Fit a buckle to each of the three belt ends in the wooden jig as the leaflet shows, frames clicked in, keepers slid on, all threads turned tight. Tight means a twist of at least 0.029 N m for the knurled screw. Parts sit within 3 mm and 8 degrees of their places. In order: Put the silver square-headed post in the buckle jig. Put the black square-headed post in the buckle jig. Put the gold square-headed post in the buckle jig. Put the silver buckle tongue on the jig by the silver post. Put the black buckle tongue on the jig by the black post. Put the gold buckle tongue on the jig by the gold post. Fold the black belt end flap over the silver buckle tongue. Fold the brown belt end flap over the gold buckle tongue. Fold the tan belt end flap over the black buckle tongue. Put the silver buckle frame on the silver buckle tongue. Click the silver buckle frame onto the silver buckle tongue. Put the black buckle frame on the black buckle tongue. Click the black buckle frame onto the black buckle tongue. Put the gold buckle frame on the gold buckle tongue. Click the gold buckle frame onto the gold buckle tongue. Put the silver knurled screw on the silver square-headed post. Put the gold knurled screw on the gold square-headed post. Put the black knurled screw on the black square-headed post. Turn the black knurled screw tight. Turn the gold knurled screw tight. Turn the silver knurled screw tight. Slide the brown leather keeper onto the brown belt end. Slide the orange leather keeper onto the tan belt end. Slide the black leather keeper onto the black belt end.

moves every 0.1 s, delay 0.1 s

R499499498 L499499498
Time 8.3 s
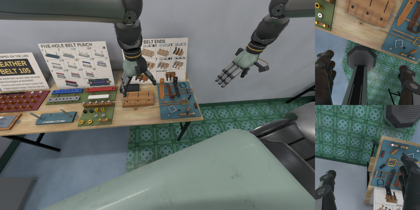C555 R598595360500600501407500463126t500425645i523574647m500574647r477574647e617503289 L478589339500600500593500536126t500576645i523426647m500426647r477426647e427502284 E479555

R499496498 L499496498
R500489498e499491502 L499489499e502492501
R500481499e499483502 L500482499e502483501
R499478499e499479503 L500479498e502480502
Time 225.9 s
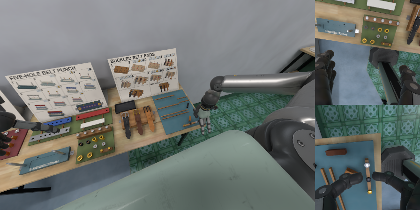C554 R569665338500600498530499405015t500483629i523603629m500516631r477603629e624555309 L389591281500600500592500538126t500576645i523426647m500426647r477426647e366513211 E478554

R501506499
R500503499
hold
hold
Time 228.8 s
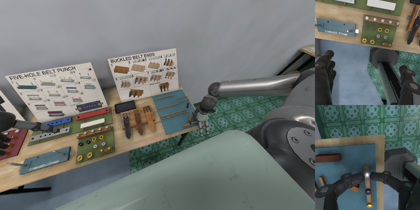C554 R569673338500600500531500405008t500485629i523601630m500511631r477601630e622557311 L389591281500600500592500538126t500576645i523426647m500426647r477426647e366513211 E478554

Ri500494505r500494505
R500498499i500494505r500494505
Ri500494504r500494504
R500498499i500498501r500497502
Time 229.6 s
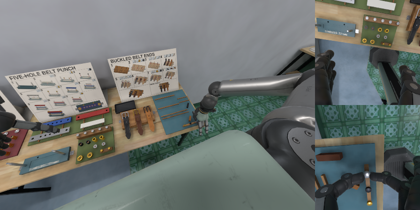C554 R569671338500600500531500405008t500486629i523591638m500511630r477591638e623557311 L389591281500600500592500538126t500576645i523426647m500426647r477426647e366513211 E478554

R491483499i500497502r500497501
R481481499
R466485499
R453492499
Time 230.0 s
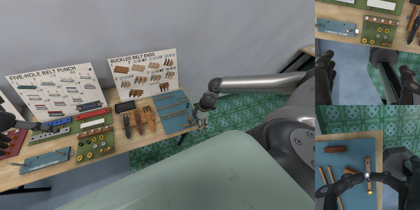C554 R565665338500600500531500405008t500486629i523587640m500511630r477587640e622556311 L388591281500600500592500538126t500576645i523426647m500426647r477426647e366513211 E478554

R446497498
R446499498
R447499498
R446499497500500500500e448502534
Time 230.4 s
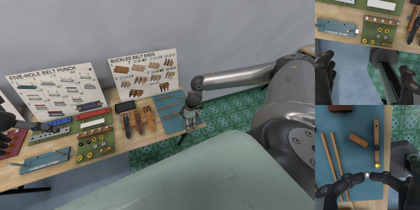C554 R543663337500600500531500405008t500486629i523587641m500511630r477586640e607556327 L389592281500600500592500538126t500576645i523426647m500426647r477426647e367513211 E478554

R446499497e445501530
R446499498e447500525
R445499498
R447499498
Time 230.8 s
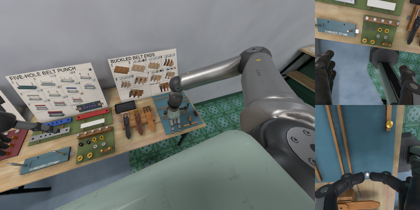C554 R519663336500600499531499405008t500486629i523587641m500511630r477586640e583557340 L389592280500600500592500538126t500576645i523426647m500426647r477426647e366513211 E478554

R447499498
R446499498
R447499498
R448499498
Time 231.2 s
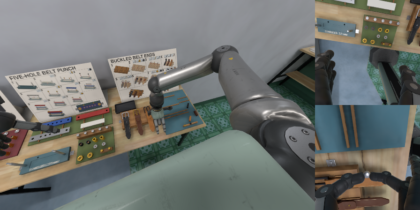C554 R496663336500600499531499405008t500486629i523587641m500511630r477586640e560559345 L389592280500600500592500538126t500576645i523426647m500426647r477426647e367513211 E478554

R447500498e448501497
R447500498
R448499499
R449499498
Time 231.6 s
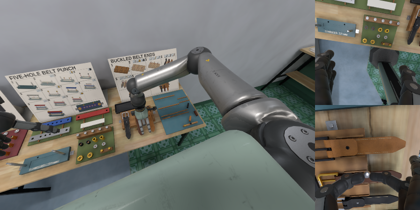C554 R472663335501600499531499405008t500486629i523587641m500511630r477586640e537560344 L389592280500600500592500538126t500576645i523426647m500426647r477426647e367513211 E478554

R453499498
R459500499
R469502499
R478503499501500501500
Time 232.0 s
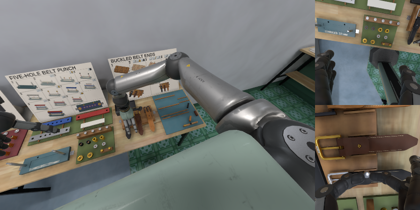C554 R452663334501600499531499405008t500486629i523587641m500511630r477586640e518562338 L389592280500600500592500538126t500576645i523426647m500426647r477426647e367513211 E478554

R490502500
hold
hold
R501499499
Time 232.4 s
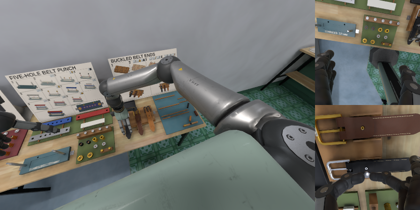C554 R445664334500600499531499405008t500486629i523587641m500511630r477586640e512563335 L389592280500600500592500538126t500576645i523426647m500426647r477426647e367513211 E478554

R501500499
R501502500
R501505501
R501505500
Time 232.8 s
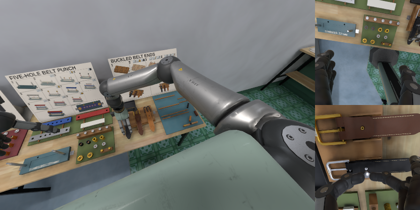C554 R445665334500600500531500405008t500486629i523587641m500511630r477586640e512563335 L389592280500600500592500538126t500576645i523426647m500426647r477426647e367513211 E478554

R501504499
R501503499500500500500
R502502499
R502501499
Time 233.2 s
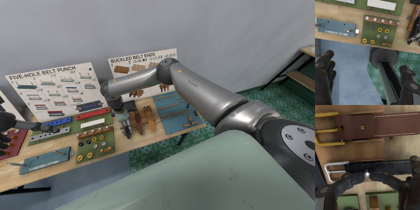C554 R445667335500600499531499405008t500486629i523587641m500511630r477586640e511565334 L389591280500600500592500538126t500576645i523426647m500426647r477426647e367513211 E478554

R502501500
hold
R501500499
hold
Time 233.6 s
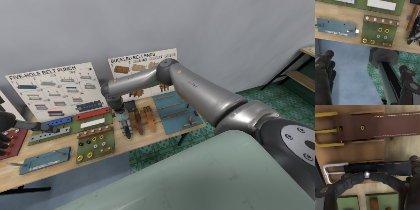C554 R445668335500600499531499405008t500486629i523587641m500511630r477586640e512565334 L389592280500600500592500538126t500576645i523426647m500426647r477426647e367513211 E478554

hold
hold
Rt500503498m500497499
hold
R502499499
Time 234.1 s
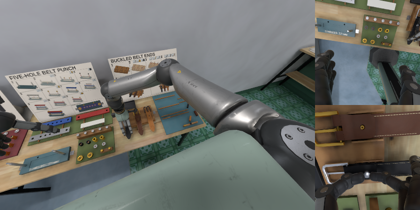C554 R445668334500600499531499405008t500486629i523587641m500511630r477586640e511565334 L389592280500600500592500538126t500576645i523426647m500426647r477426647e367513211 E478554

R503499499
hold
hold
hold
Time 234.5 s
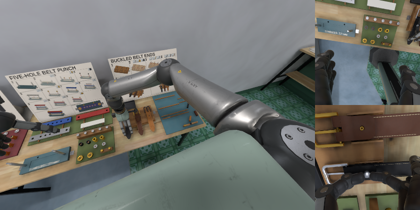C554 R446668334500600499531499405008t500486629i523587641m500511631r477586640e512565334 L389592280500600500592500538126t500576645i523426647m500426647r477426647e367513211 E478554

R501500500
hold
R501501499
hold
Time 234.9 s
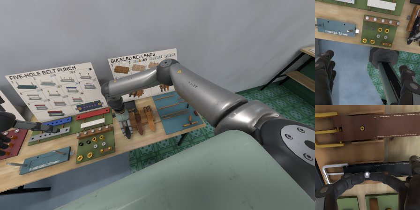C554 R446668335500600499531499405008t500486629i523587641m500511631r477586640e512565334 L389592280500600500592500538126t500576645i523426647m500426647r477426647e367513211 E478554

hold
Rt500502499m500497499
Rt500501500m500499500
Rt500499500m500501500
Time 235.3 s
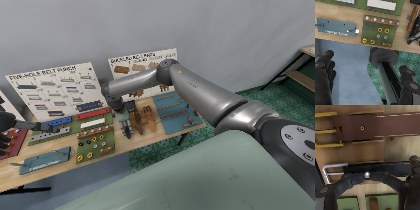C554 R445668335500600499531499405008t500486629i523587641m500511631r477586640e512565334 L389592280500600500592500538126t500576645i523426647m500426647r477426647e367513211 E478554

hold
Rt500498500m500502500
Rm500502500
Rt500496500m500503500
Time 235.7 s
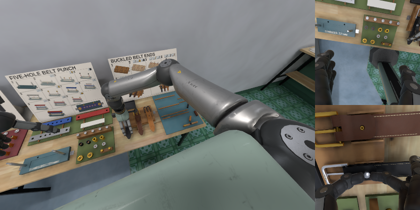C554 R445669334500600499531499405009t500485629i523587641m500512631r477586640e512565334 L389592280500600500592500538126t500576645i523426647m500426647r477426647e367513211 E478554

Rt500497500
Rt500498500m500502500
hold
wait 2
R502495500
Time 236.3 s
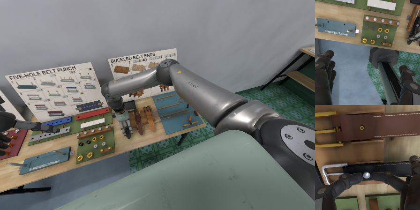C554 R445669334500600499531499405015t500482629i523587641m500515631r477586640e512565334 L389591280500600500592500538126t500576645i523426647m500426647r477426647e367513211 E478554

R504491499
R514490499i500504497m500501500r500505497
R528492498i500510493r500509495
R542495498i500512491r500510494
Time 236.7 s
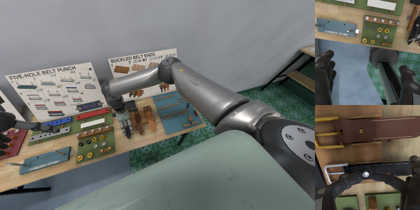C554 R448666334500600500531499405016t500482629i523587641m500515631r477587640e515564336 L389592280500600500592500538126t500576645i523426647m500426647r477426647e367513211 E478554

R552498498i500510493r500509494e545494517
R555499498t500501500i500507494r500508494
R554499497i500505496r500506495
R556500497
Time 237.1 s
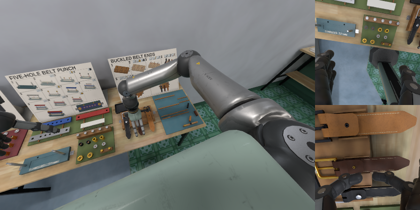C554 R468665334500600500531500405016t500482629i523599632m500516631r477598633e533561343 L389591280500600500592500538126t500576645i523426647m500426647r477426647e367513211 E478554

R556500497
R556499497r500503497
R556499497
R555500497e550494495
